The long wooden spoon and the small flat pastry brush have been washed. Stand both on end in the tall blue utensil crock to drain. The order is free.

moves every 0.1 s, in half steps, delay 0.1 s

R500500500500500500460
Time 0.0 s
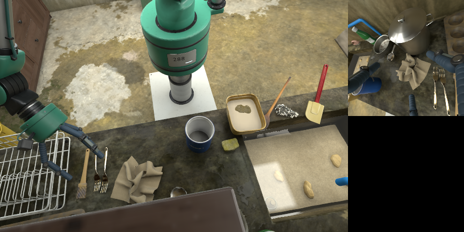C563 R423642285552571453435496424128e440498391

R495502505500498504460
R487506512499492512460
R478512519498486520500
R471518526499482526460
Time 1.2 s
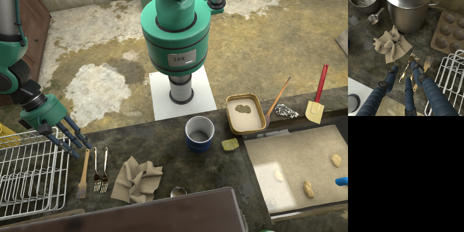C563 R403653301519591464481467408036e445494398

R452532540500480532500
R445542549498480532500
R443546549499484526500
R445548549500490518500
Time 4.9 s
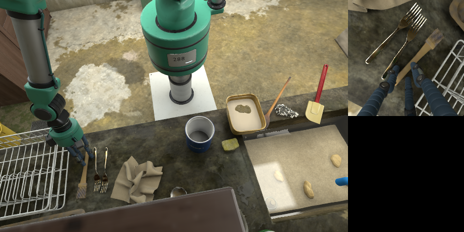C563 R386698302502593464505464407022e429522382

hold
hold
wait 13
R500476500
R500448500504502498500
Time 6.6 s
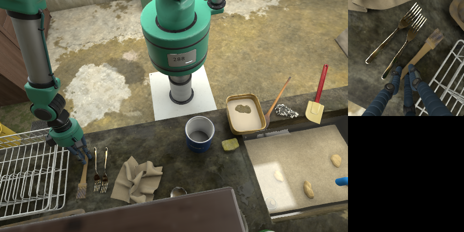C563 R386696302502593464505464407021e430520383

R504420502508504497500
R512406503509504495500
R527400505511506495500
R543402507515508492500
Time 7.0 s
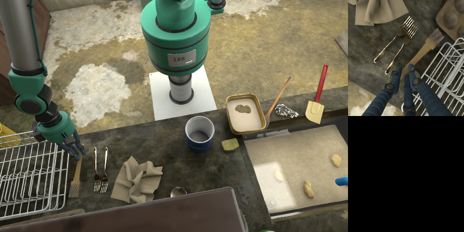C563 R389677303503595469500469405021e436506387

R556410509517510492500
R564414512517510492500
R568416512517510490500
R570418512519510490500
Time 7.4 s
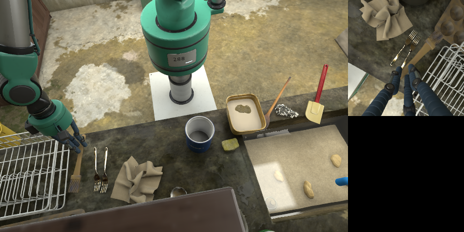C563 R402658305506598480492481402021e448494393

R574420513521512489500
R580426513523512489500
R586434514527514487500
R590440515528516485500
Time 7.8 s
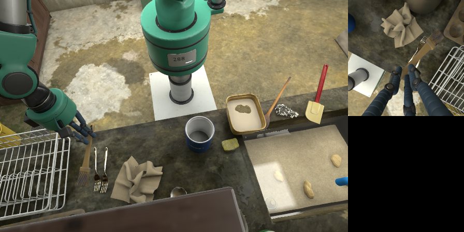C563 R421641308512599498479500402021e458486397

R595448517528518485500
R597456517528518485500
R599460516530518484500
R601464516530518484500
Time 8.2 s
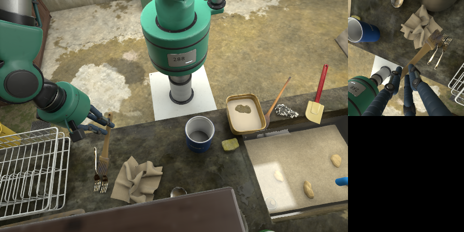C563 R439632312521597514469520407021e464485396

R601466516530518484500
R601468516530518484500
R603472516532520482500
R605474516532520482500
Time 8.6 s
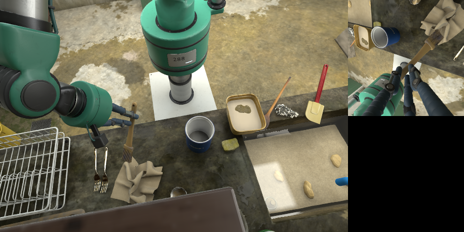C563 R461626316533589531460543419021e469485392

R605474516530520484500
R605476518528518485500
R609482517528518483500
R609486515528520485500
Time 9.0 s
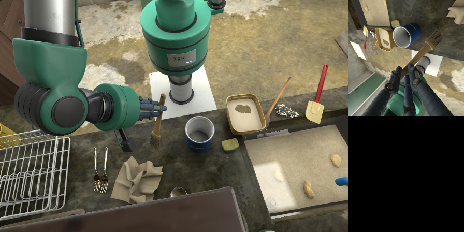C563 R483621319546578543455562436021e473487387

R611490515528518485500
R607494517526516485500
R594500515523516487500
R582502512519514490500
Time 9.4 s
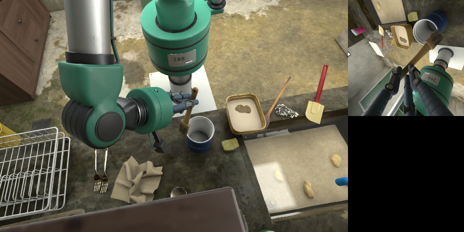C563 R508620323559563551454578457021e478490382

R561502509513510492500
R543502505509506493500
R521500504505504495500
R506500501
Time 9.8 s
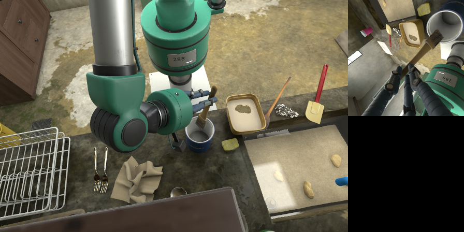C563 R515620324563558552455581463021e480492380

hold
hold
R502522500
R502546502
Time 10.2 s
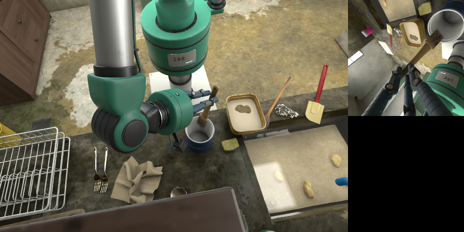C563 R515622324563558552455581463021e480492379

R504568502
R504582502
R504592502
R504592502
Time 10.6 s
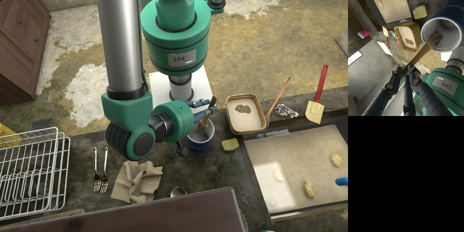C563 R516642324563557553456582464021e479501369

R502578504
R502564502
R500550500
R502540502
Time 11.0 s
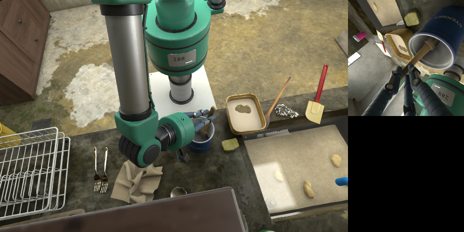C563 R517655325563557552456582463021e479509361

R502532502
R500524500
R500514500
hold
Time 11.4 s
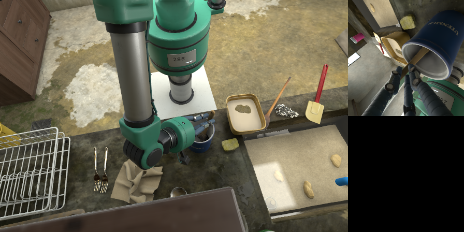C563 R517660325563558552456582463021e479512358

hold
hold
R498500500500500500523
hold
hold
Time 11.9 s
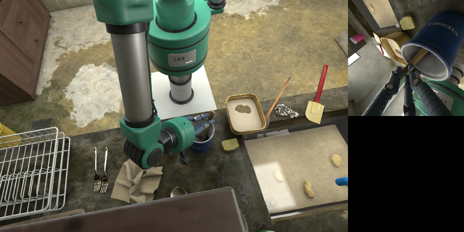C563 R517660325563558552456582463021e479512358

hold
hold
hold
hold
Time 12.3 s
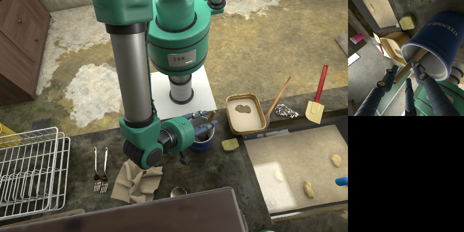C563 R517660325563558552455582463044e479512358

hold
R495474495498500500500
R487448490
R480420484496498500500
R480408484494496503492
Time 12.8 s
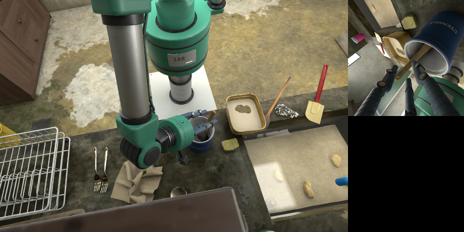C563 R515652324563559551455581462044e478506364

R502408498486492504500
R530424519480490504500
R561462539475486507500
R579498553473484507500
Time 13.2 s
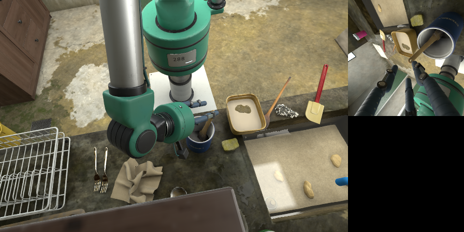C563 R520635326556569546456572447036e484492380

R588516558471486508500
R588516560469486508500
R590516562469486508500
R590518558469486508500
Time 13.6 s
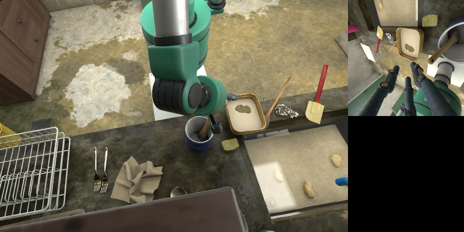C563 R537638338548580537459558430036e495483398

R588516558469486508500
R588514560468486506500
R590516558468486506500
R590516558468486506500e528482569
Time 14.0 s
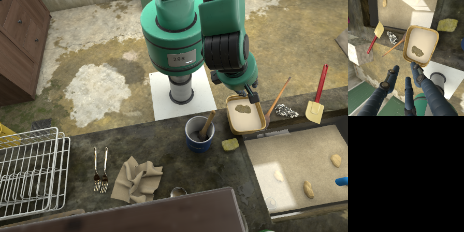C563 R559643352538590520466534413036e503478415

R588516558468486506500e526484561
R585516554470486506500
R585518554472486505500
R583518552472486505500
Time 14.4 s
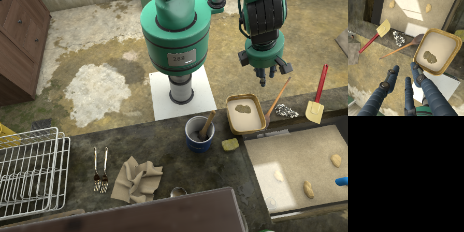C563 R577647365531595503475512404036e509476426

R582528549472488505500
R582544547476488505500
R575566537480490502500
R564582527484492500500
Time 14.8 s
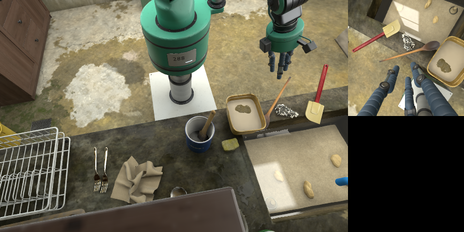C563 R594656374527595488484492402036e522477427

R550594516490496499500
R541600505494498501500
R531596502496498500500
R526584499496498498500
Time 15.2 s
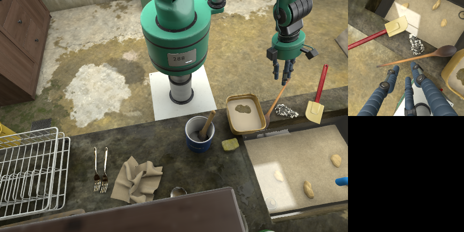C563 R603678377526595483487486402036e541490419

R518564500
R514546498
R508526499
hold
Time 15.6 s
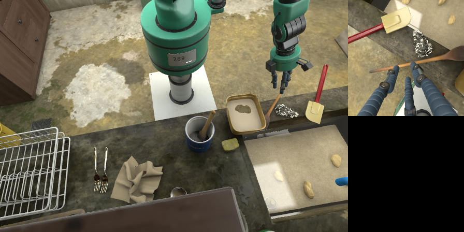C563 R606688377527595482487485402036e543501418

hold
hold
R506514497
R511528495
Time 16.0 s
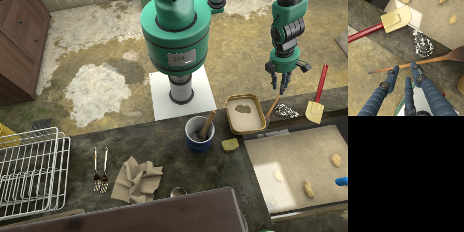C563 R606689377527595482487485402036e543503418

R513536494
R511534495
R509528495
R507520495
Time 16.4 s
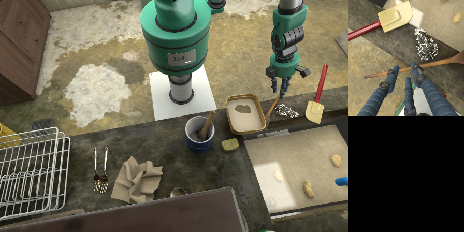C563 R609697375527595482487486402036e546510417

R504512498
R502506498498498500464
R500504500
R502502500500500500500
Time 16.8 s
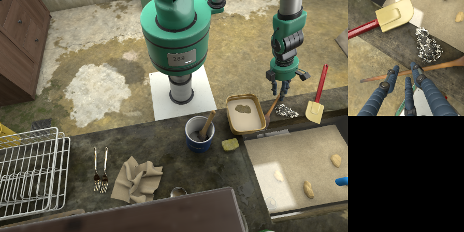C563 R610699375527595482488485402036e547512416

R500502500
hold
hold
hold
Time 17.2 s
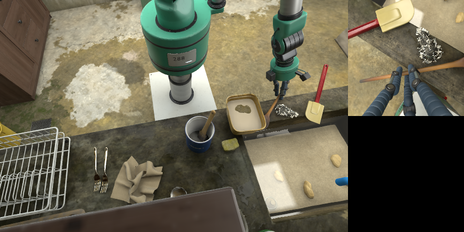C563 R610699375527595482487485402018e547512416

hold
R505478507502502498500
R510450513503506496500
R514420518503508492500
R519408524505508491500
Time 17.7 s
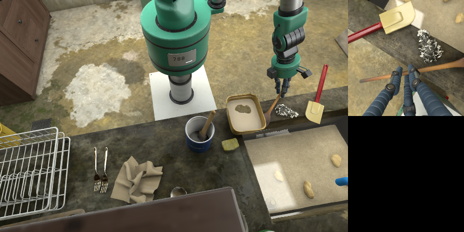C563 R611692377529594482484487402018e542506421

R519396526507508491500
R519396524509510491500
R508396515509510489500e434440538
R496394502507512489500e418450542
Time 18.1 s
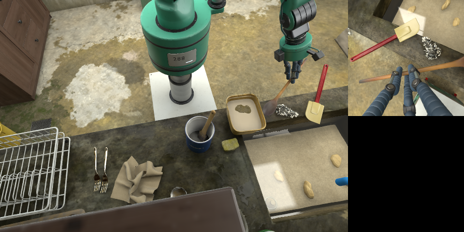C563 R615670382535592484476493403018e530491429

R478396485507512489500e408458541
R464402472507510489500e408464539
R458408465509512489500
R453408463507512489500
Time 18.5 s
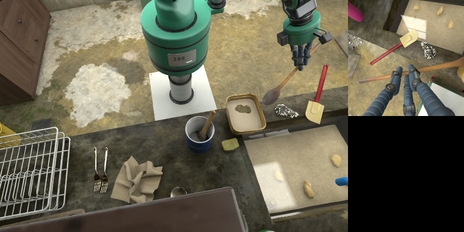C563 R608646377543589486467502406018e510483438

R451410460507512489500
R449412458509514489500
R444418454508516487500
R440426451508518485500
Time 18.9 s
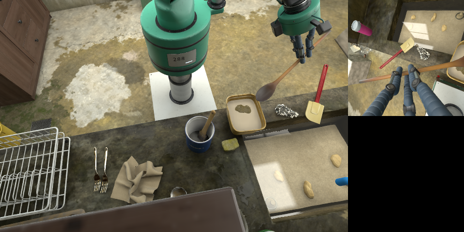C563 R597627369551585487458511410018e494480449

R433432448512520482500
R431440442514522480500
R426448438514524478500
R424452437512526478500
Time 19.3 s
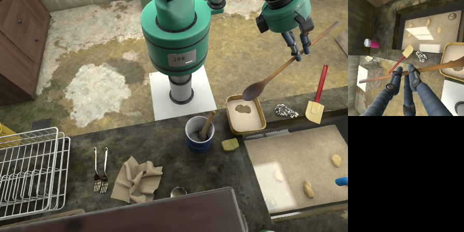C563 R583613357562577486448528419018e488480457

R424458437512526478500
R422462435514526478500e504506503
R419464433515524478500
R419466433514524478500
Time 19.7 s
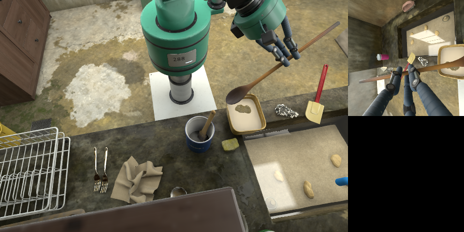C563 R568605345570569482441543432018e488481458

R417470431513526476500
R415476434513526476500
R415492430514524478500
R417506429512524478500
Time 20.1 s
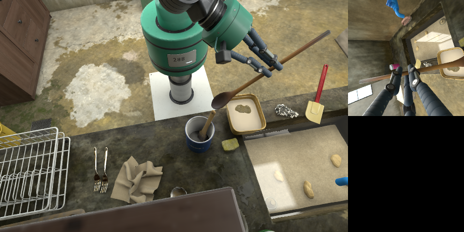C563 R550599331578558476439560448018e489481450

R417526433512522478500
R422538437510520481500
R431544444508518485500
R442542455507514489500
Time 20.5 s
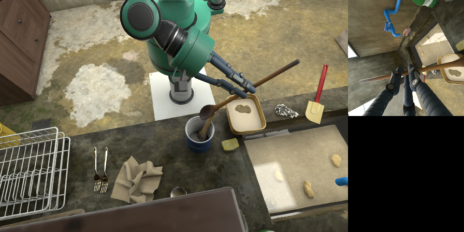C563 R533605316582548469443573463018e486485432

R458532465505512491500
R471522475505508493500
R487512490
R496504497e503508506
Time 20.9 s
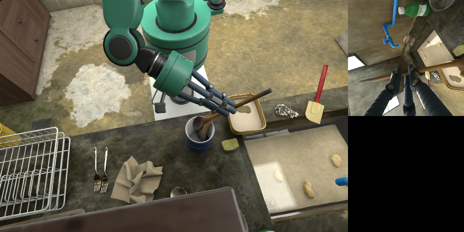C563 R525611310583544465446578470018e483488423

R500500498500502502500
hold
hold
R498520502
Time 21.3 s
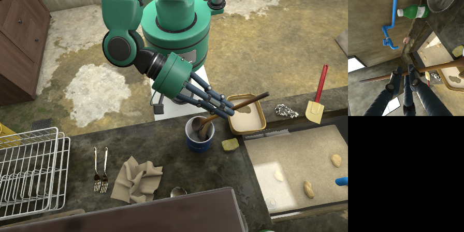C563 R525611310582545464445578470018e483488424

R498546502
R498572498
R496586498
R494592501
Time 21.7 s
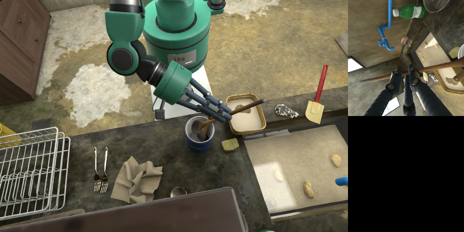C563 R525623310582545465445578470018e481494414

R496590500
R498580502
R496568502
R496550500
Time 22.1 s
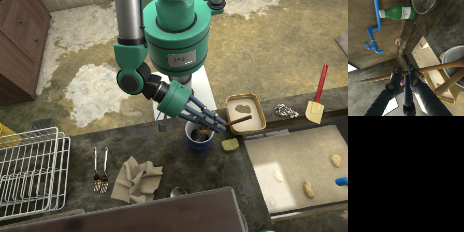C563 R524642310583544465445578470018e478502402

R498540500
R498532500
R498528500
R500516500
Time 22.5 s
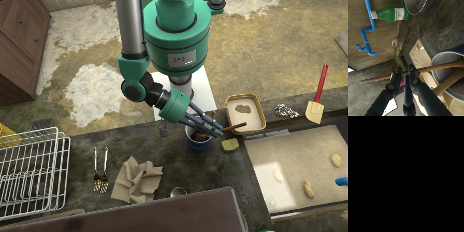C563 R523651310582544465445578470018e476507397

Re503514510
R500500502
Re503508508
hold
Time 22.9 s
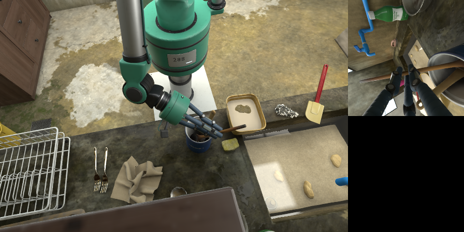C563 R523652310582545464445578470018e477508398

hold
R498500500500500500526
hold
hold
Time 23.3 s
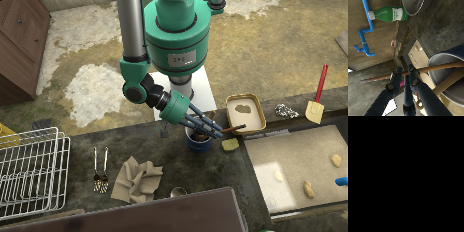C563 R523652310582545465445578470019e477508398

hold
hold
hold
R498498500
R487488506
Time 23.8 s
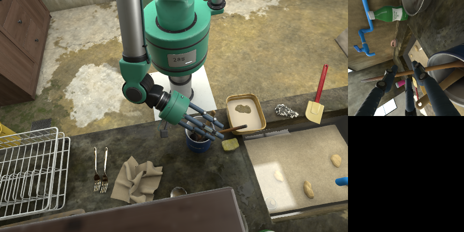C563 R523652310582545465445578470045e477508398

R469476514500500500525
R454462520
R445452525
R443442525
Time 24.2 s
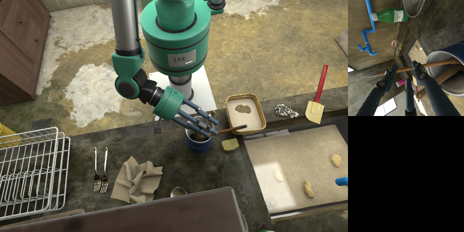C563 R514644314582545464445578470063e474503405

R445440527
R454446522
R462456519
R471466512
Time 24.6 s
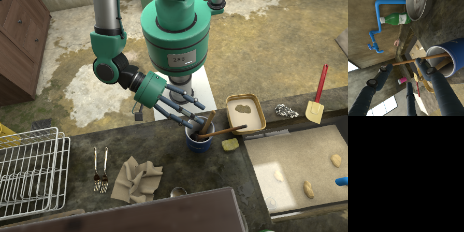C563 R503632319582545464444578470070e472496414

R481478508
R491488505
hold
Re502508502
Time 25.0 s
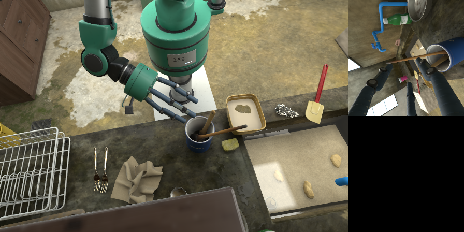C563 R500629320582545464445578470069e472495416

hold
hold
hold
hold
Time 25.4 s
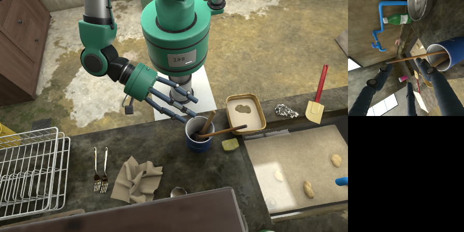C563 R501629320582545465445578470070e472495417

hold
hold
hold
hold
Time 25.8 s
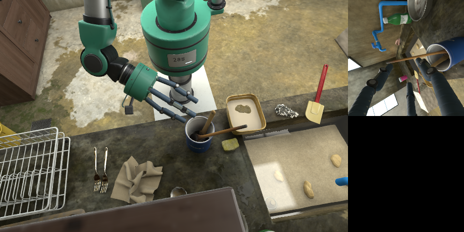C563 R501629320582545465445578470070e472495417

hold
hold
hold
hold
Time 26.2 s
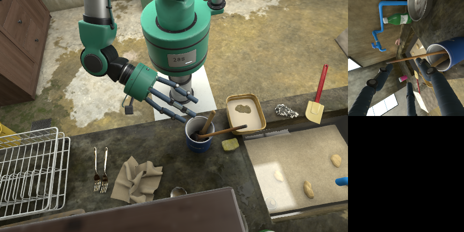C563 R501629320582545465445578470070e472495417

done
